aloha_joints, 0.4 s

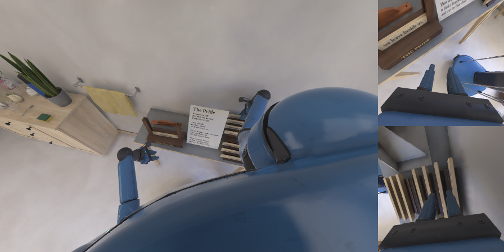R joints 57 32 64 12 -99 75, 410 -638 207, 15 15 -98, 76 -65 1, 28. L joints -9 0 94 31 -87 103, 440 40 151, 3 -53 -85, -100 -5 0, 32. Torso joints 832. Base. Camera 92 -32 963, 47 -24 -85, -46 -89 0
[-0.161, 0.005, 1.641, 0.546, -1.520, 1.792, 0.34, 0.994, 0.560, 1.119, 0.211, -1.723, 1.317, 0.30, 0.832, 0.000, 0.000, 0.000]

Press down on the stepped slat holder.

[-0.161, 0.005, 1.641, 0.546, -1.520, 1.792, 0.34, 1.022, 0.597, 1.016, 0.192, -1.675, 1.263, 0.30, 0.832, 0.000, 0.000, 0.000]
